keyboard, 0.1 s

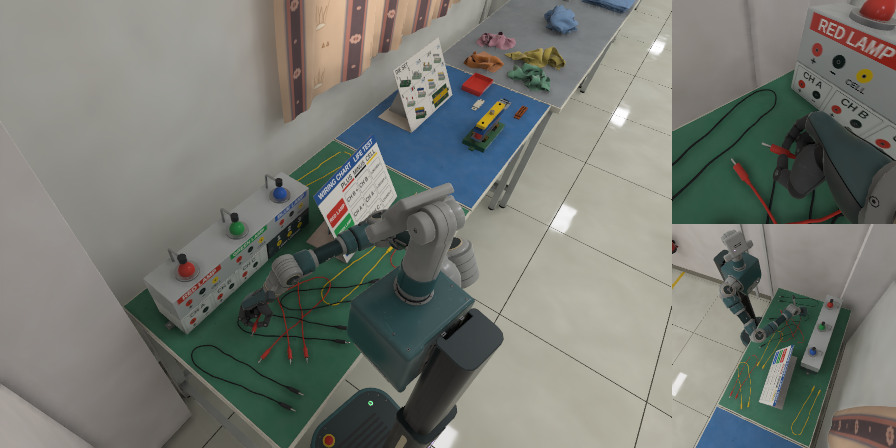R -185 1196 609, 5 89 -46, -98 14 16, 1, tips 18 35 106, 19 57 107, 7 45 62, -10 43 56, -22 42 51. Base. Camera 1249, 4 76 65, 100 -5 0

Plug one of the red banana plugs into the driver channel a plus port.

> d1 r2 w6 l1 x1 thumb 1 2 -1 index 0 -1 -1
